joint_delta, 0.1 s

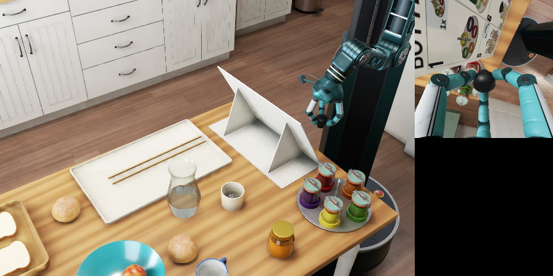R joints 43 -3 121 -13 -80 -162, 302 -242 232, -1 0 -100, -45 89 0, 33, tips 0 -24 151, 22 13 151, -21 12 151. Torso joints 829. Base. Camera 1504 -528 1155, -76 -5 -65, -7 100 0

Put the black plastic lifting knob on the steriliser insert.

R430521434510547502485t500527486i466481477m535482476 B500500500
